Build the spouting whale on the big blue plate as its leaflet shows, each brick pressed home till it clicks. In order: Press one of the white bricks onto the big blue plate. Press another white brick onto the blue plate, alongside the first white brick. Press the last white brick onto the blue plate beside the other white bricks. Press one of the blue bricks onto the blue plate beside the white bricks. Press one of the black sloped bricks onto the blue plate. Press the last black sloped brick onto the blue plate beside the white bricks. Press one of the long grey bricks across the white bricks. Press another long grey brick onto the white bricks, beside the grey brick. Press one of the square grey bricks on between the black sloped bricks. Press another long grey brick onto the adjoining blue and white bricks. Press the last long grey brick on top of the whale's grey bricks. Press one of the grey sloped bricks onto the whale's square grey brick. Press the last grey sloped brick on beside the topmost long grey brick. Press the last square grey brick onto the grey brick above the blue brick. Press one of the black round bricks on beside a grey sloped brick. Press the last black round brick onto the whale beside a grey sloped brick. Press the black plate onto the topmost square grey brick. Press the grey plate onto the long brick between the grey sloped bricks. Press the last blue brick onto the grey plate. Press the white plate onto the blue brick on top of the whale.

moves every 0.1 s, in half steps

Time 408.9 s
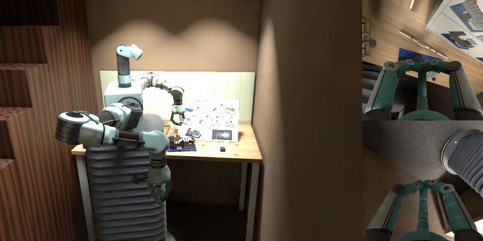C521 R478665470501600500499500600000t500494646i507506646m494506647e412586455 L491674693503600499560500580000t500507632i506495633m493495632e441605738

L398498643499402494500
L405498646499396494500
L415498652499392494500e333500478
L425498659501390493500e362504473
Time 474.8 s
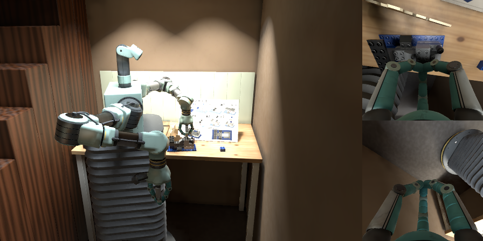C521 R478665470501600500499500600000t500494646i507506646m494506647e412586455 L505685669500600500583500556000t500507632i505498632m494497632e468612728

hold
L508476498t500485487i479512478m520511479
L522458495t500497494i491505489m508505490
L561458487500502500500t500517502i512492500m488493500
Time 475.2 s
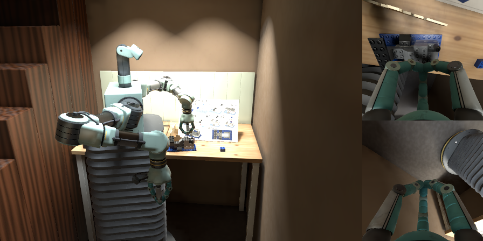C521 R478665470500600500499500600000t500494646i507506646m494506647e412586455 L507682669500600500583500556000t500508630i505498631m494498630e469611727

L597478479500504500500t500524503i522485502m477486503
L627502470500506500500t500521505i523484504m477486505
Rm504497498 L641516467500506500500t500513502i516490503m485491503
R498498501t500503498 L644522466499506498500t500506500i507496501
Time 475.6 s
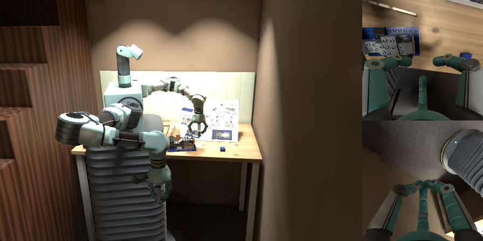C521 R478665470500600500499500600000t500494646i507506646m494506647e412587455 L527682664499600500584501553049t500532635i528483634m471484634e481610719

L644522466499508498500m498499500
L643522466501508497500i501500500
L639522468501508497500i500501500
L625522471t500499500m501500500
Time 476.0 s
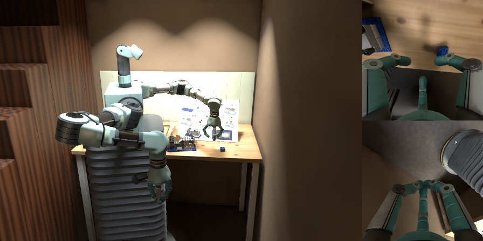C521 R478665470500600500499500600000t500494646i507506646m494506647e411586455 L551686659499600500587501550052t500534634i529483634m470483634e496612704

L607524476
L573528485501502497500
L539532493
L515526499
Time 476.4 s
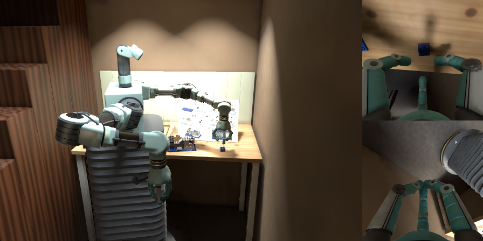C521 R478665470500600500499500600000t500494646i507506646m494506647e411586455 L563690656499600500587501549050t500533634i529483634m471483634e504615691

Rt500504499 L503518501
hold
hold
hold
hold
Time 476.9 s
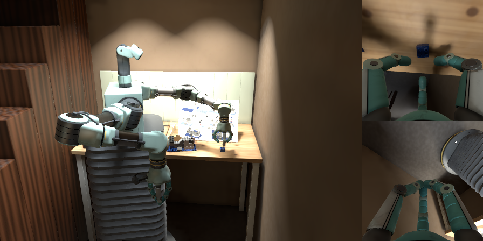C521 R478665470500600500499500600000t500495647i507506646m494506647e411586455 L564693656500600500587500549050t500533634i529483634m471483634e504617690

hold
L499508503500496500500
L500522504498492501500
L502538504498490501500
L501548502498490501500
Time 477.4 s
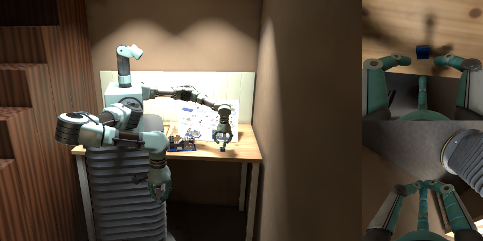C521 R478665470500600500499500600000t500495647i507506646m494506647e411586455 L564696656500600500586500551050t500533634i529483634m471483634e504619690

L498550501
L498548501
L497538504
L498526501
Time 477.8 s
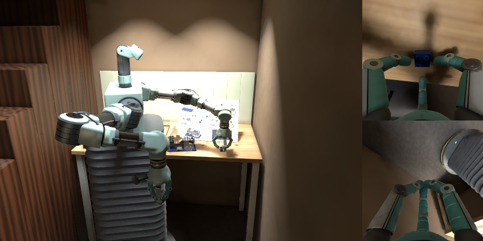C521 R478665470500600500499500600000t500495647i507506646m494506647e411586455 L564704656499600499584501554050t500533634i529483634m471483634e504624687

L496514502
L498506501
hold
hold
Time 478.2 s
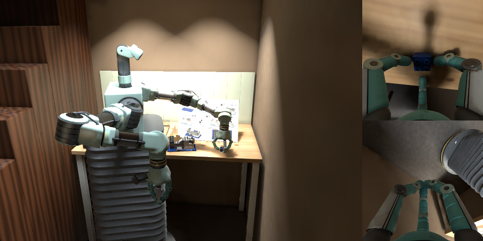C521 R478665470500600500499500600000t500495647i507506646m494506647e411586455 L564706656499600499584501554050t500533634i529483634m471483634e504626687

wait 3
Lt500492498i493504498m507504498
Lt500488498i490506498m510506498
hold
Lt500496500i498501500
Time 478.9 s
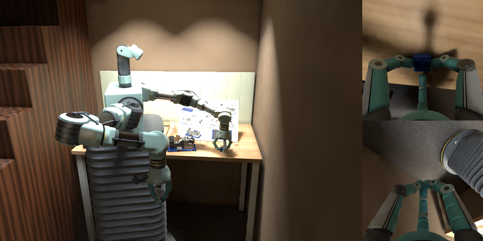C521 R478665470500600500499500600000t500495647i507506646m494506647e411586455 L564706656499600499584501554033t500524633i522486633m479488633e504626687

Lt500496499i498503498m501500499
Lt500495497i496505496m502501498
hold
Li496505497
